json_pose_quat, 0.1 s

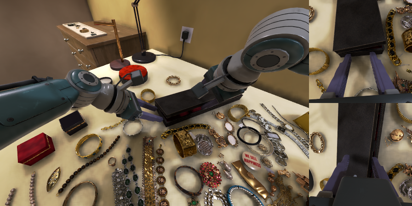R 381 -244 62, 43 -12 -89, -90 -11 -42, 47. L 390 -87 23, 9 -70 -71, -99 -12 0, 40. Camera 177 -21 312, 66 -18 -73, -27 -96 0
{"right": {"position": [0.381, -0.244, 0.062], "rotation": [0.104, -0.717, 0.658, -0.207], "gripper": 0.047}, "left": {"position": [0.390, -0.087, 0.023], "rotation": [0.253, 0.691, -0.613, 0.288], "gripper": 0.040}}

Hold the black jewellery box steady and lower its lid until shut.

{"right": {"position": [0.377, -0.246, 0.056], "rotation": [0.098, -0.720, 0.658, -0.198]}, "left": {"rotation": [0.253, 0.690, -0.613, 0.288]}}
